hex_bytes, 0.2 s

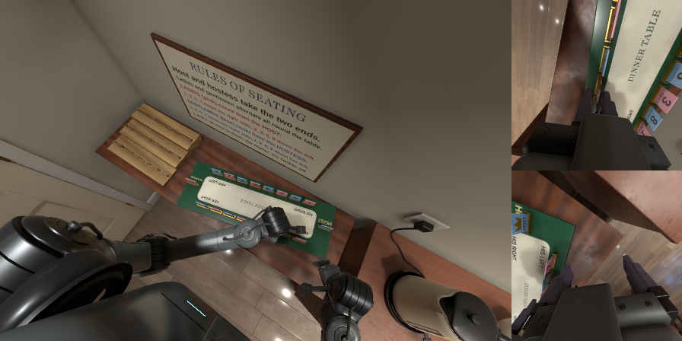R 221 737 -92, 0 100 0, 23 0 -97, 94. L 57 778 73, 0 100 0, 33 0 94, 20. Base. Camera 1674, 0 93 37, 100 0 0

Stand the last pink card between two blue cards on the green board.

8008008008008008000008946A56DD800800800C99800800800
